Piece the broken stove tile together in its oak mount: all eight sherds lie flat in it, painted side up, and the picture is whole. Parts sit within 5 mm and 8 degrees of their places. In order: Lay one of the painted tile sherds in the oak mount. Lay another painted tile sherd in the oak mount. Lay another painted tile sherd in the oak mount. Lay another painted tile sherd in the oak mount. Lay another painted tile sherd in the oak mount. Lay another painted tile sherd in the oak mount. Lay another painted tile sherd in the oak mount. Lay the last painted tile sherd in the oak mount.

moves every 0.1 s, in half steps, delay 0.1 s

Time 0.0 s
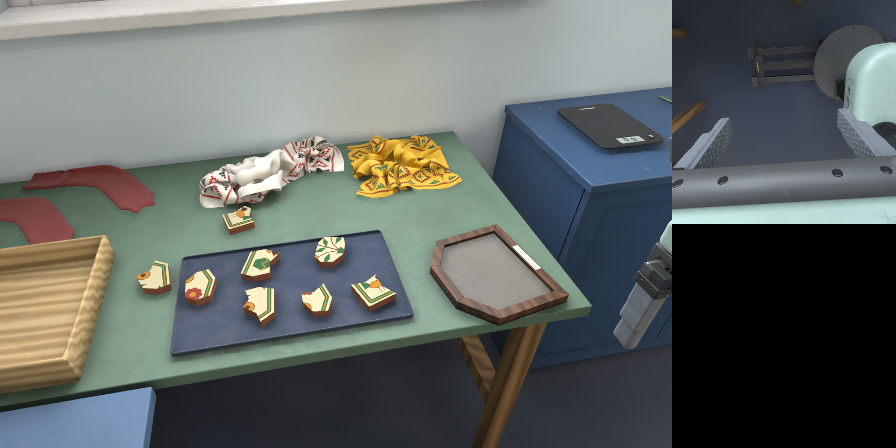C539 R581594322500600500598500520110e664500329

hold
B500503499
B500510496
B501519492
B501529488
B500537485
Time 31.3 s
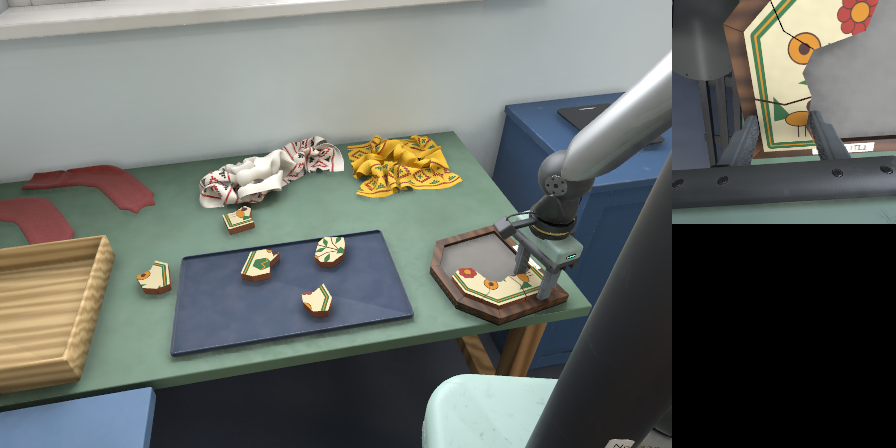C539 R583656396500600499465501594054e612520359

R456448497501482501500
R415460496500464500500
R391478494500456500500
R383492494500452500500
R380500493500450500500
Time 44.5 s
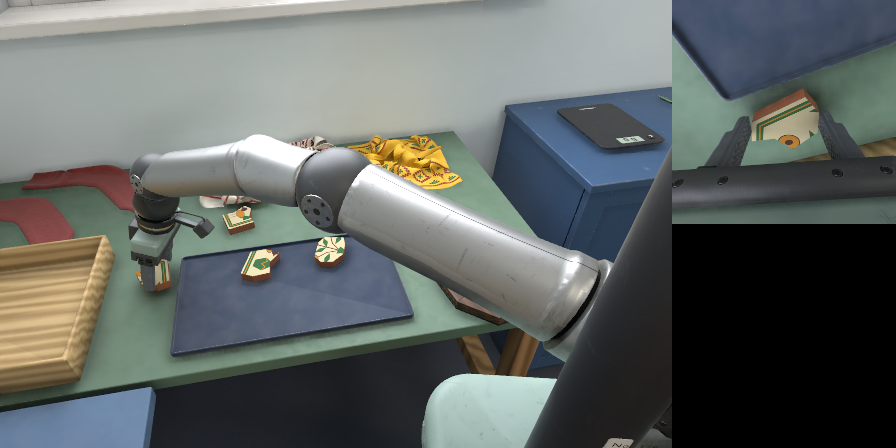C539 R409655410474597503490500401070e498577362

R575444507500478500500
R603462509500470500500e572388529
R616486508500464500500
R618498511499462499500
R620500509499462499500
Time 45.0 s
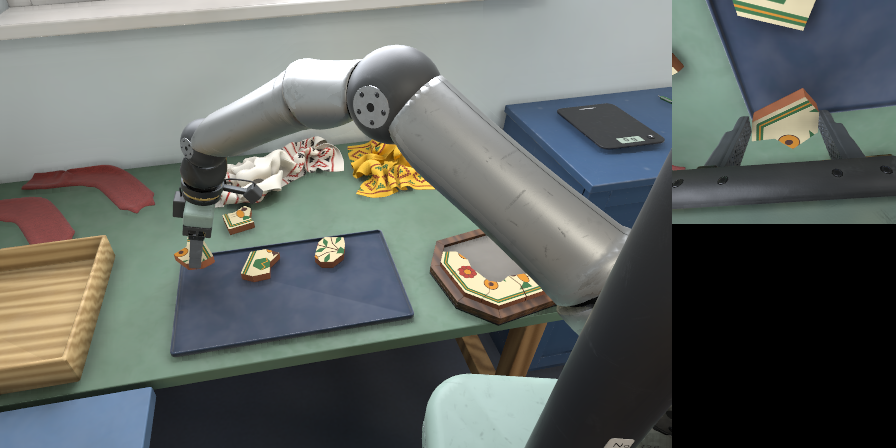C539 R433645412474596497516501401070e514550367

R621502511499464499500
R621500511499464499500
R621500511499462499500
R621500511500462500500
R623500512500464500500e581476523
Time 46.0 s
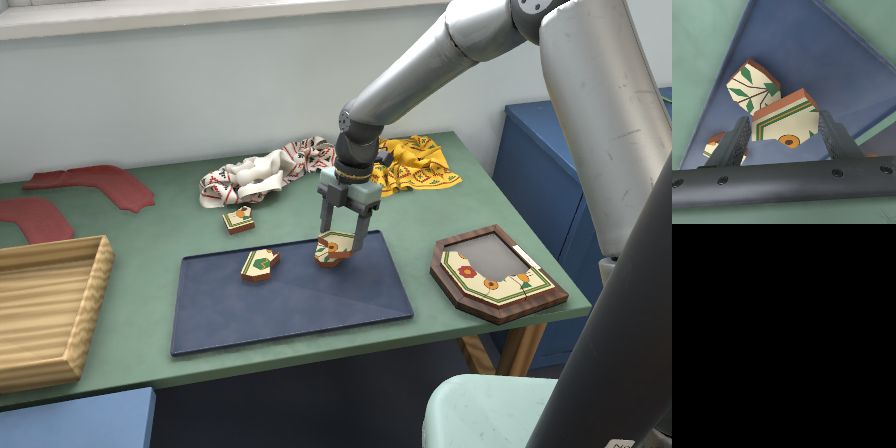C539 R504645417484597480579501439070e560529379

R623500512500464500500
R623500512500464500500
R621500511499462499500
R620500512499462499500e562498500
R618502514500464500500
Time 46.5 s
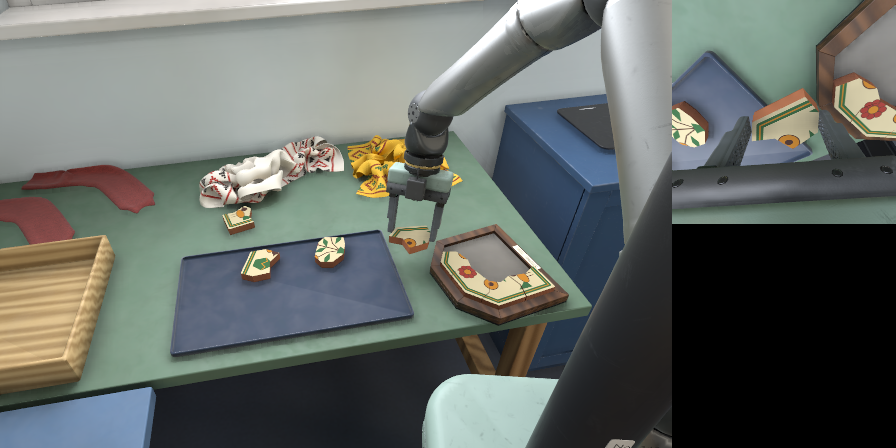C539 R538645420492596475596501471070e578527378

R614506512500466500500
R583518508500474497500
R551528505500484497500
R521518502
R506506500
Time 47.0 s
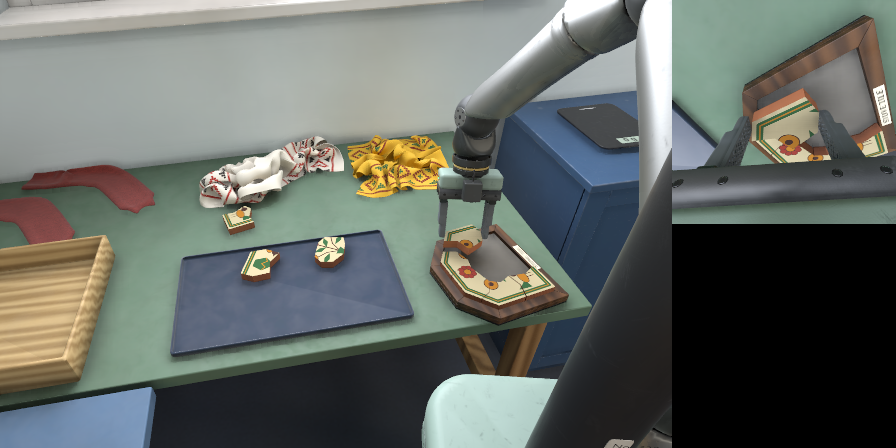C539 R558650422498596474600500491070e586529379

R500500500
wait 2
R500502500
R501506501
R501508501
R500510500
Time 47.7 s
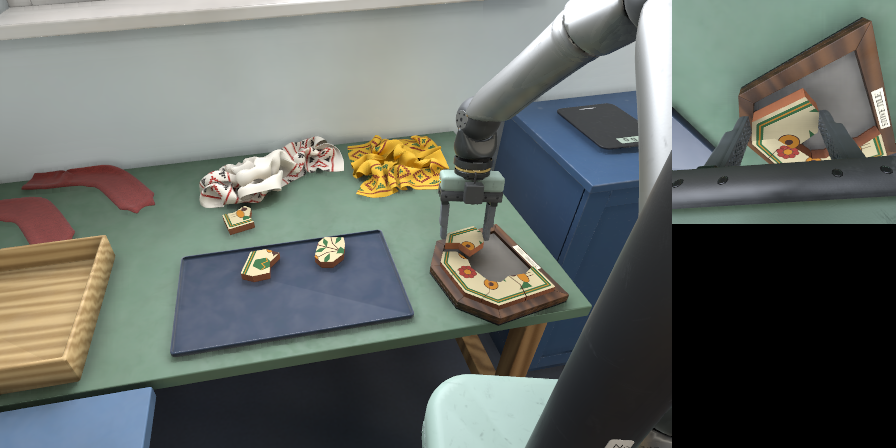C539 R558651422498597474600500491070e587530380

R499510499
R500510500
R500510500
R500510500
R497510500500498500500
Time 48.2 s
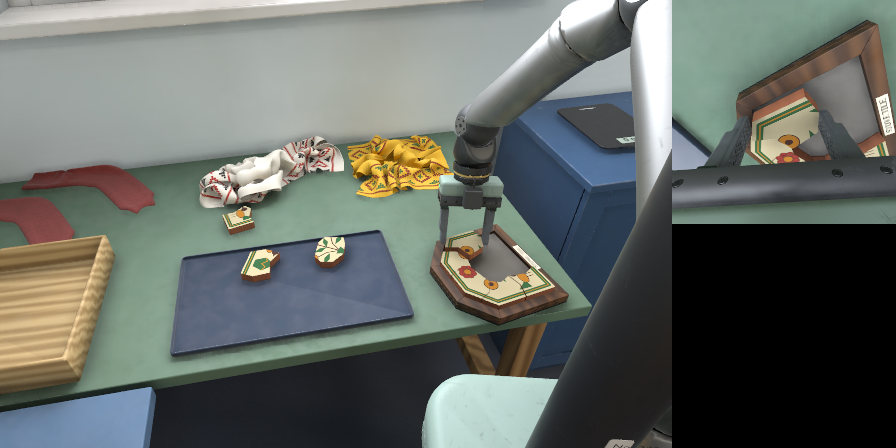C539 R558654422498597474600500491070e586531382

R496510501
R496506501
R499504501
hold
hold
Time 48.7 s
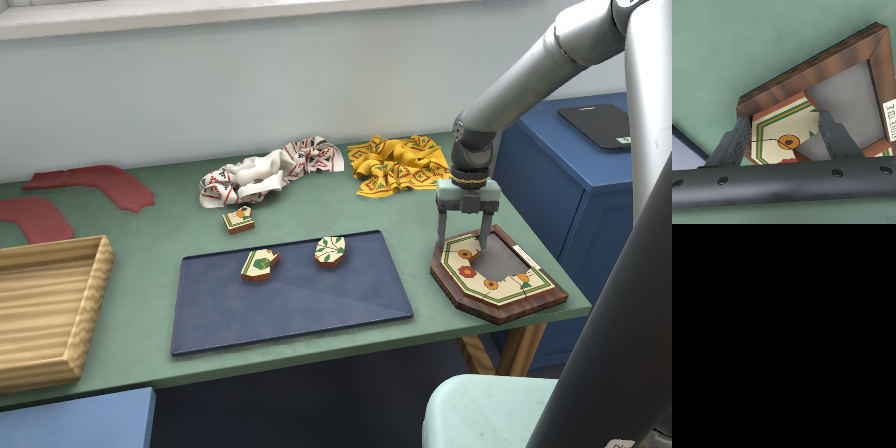C539 R558656422498596474600500491070e586532383

R500500500500500500500
hold
hold
hold
R500500500500500500514
R500500500500500500505
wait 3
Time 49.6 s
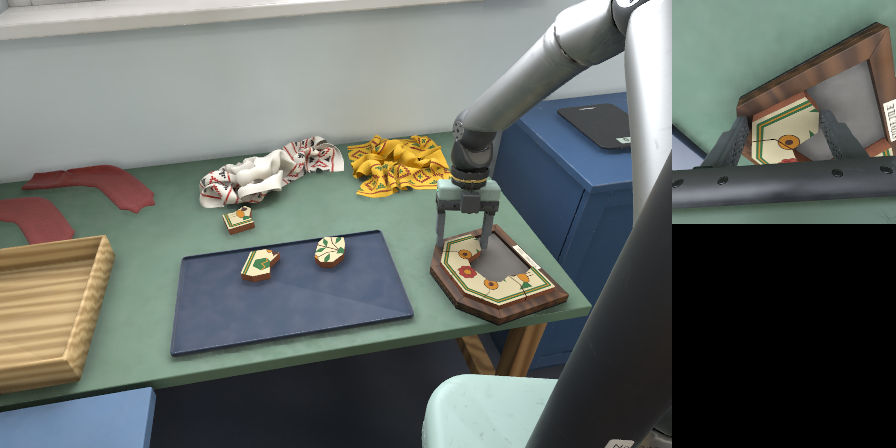C539 R558656422498596474600500491075e586532383

hold
R500476500
R493452501500502500525
R460448510500518500500
R423458519500534500500
R397476524500542500500
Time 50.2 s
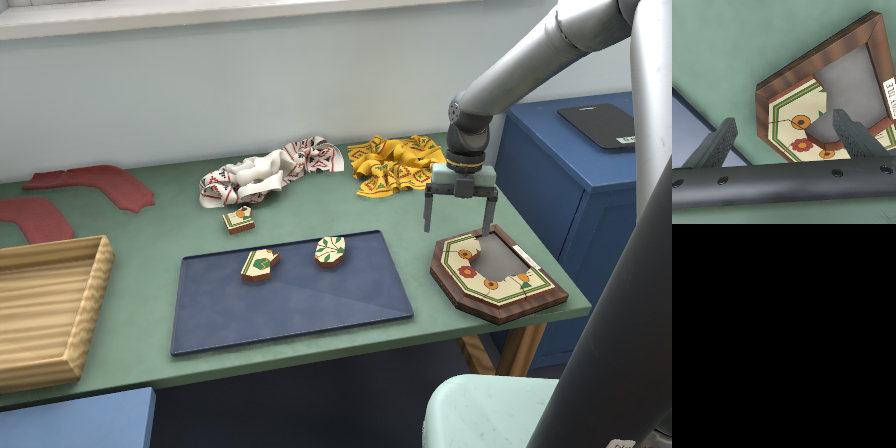C539 R551646424495596474598500482100e584528379

R386492526500548500500
R383500529500550500500
R384500528501550501500
R384500528501548501500
R386500529501548501500e443526512
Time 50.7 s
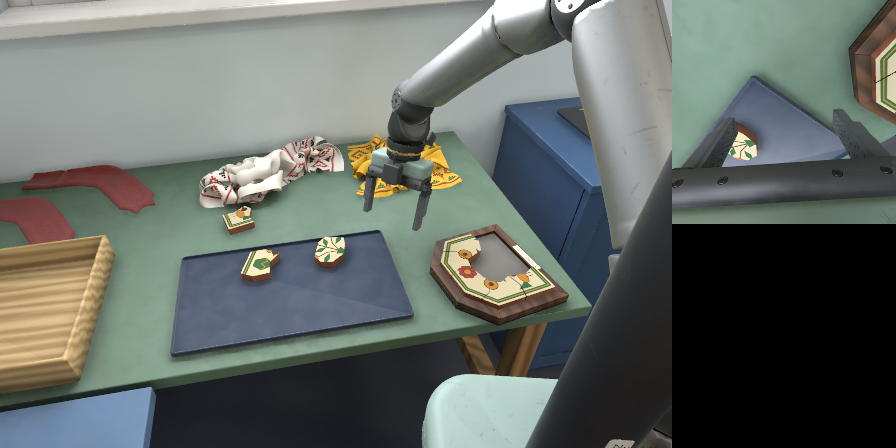C539 R520644431485597479580500440100e569532382

R384500528501550501500e442526510
R387500528501550501500
R386500529500550500500
R386500529500550500500
R386500529501548501500
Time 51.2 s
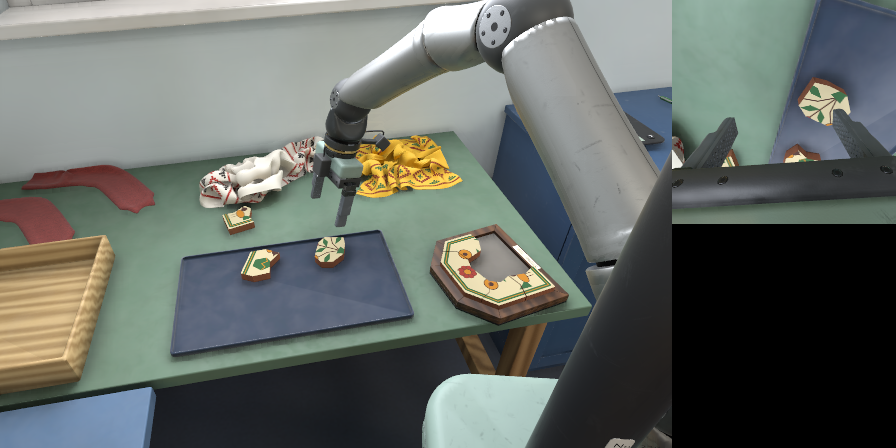C539 R487644440477597488542499409100e550540385

R386500529501548501500
R387500531501550501500
R387500531503550500500
R390504531503548500500
R395512528500546500500
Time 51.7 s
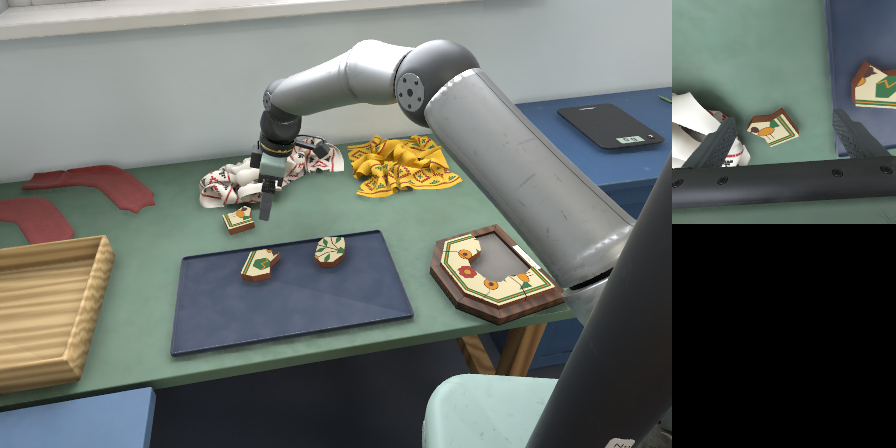C539 R456644448474597501496500400100e528555382

R424524521500534500500
R457534512503520500500
R486522508
R494508503
hold
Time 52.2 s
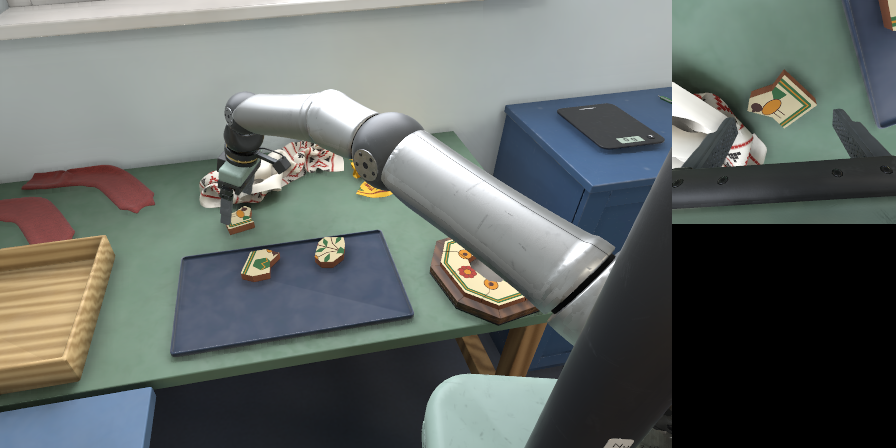C539 R441650452475597507474500403100e515576381

hold
hold
R503516503499500501500
R504534504
R503542503
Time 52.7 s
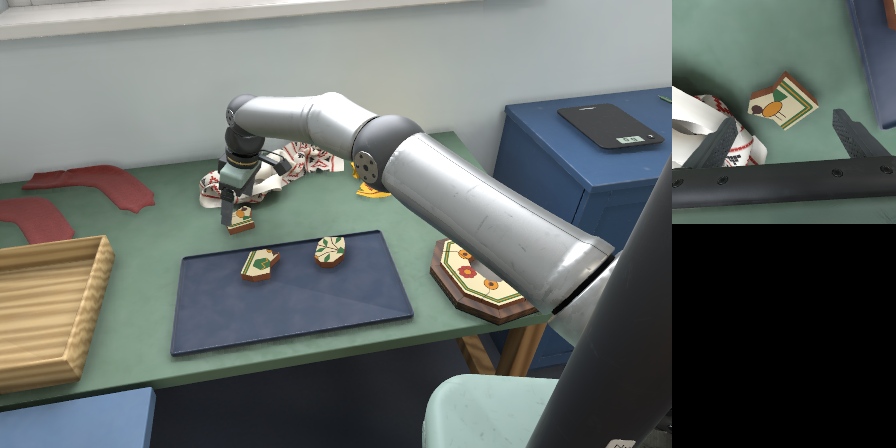C539 R442653452475597506474500403100e515577382

R499536499
R499524499
hold
hold
R501500501500500500475
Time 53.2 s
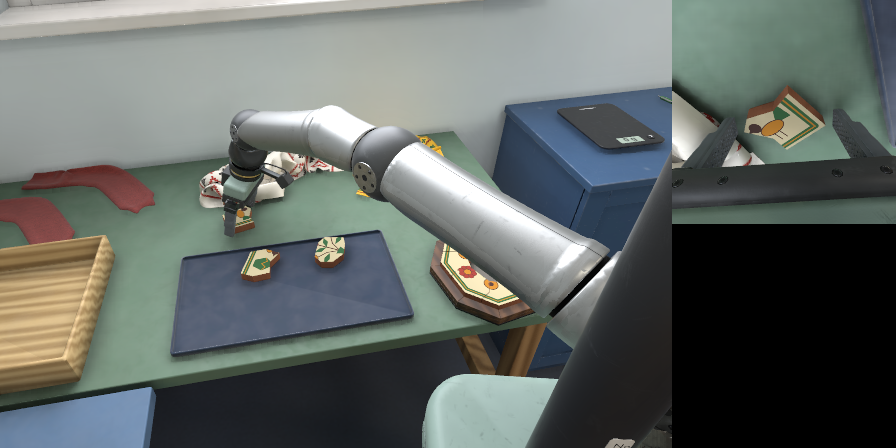C539 R441659452475596506474500403100e515581382

hold
R500500500
hold
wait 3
R500474500
R507446499500496500500
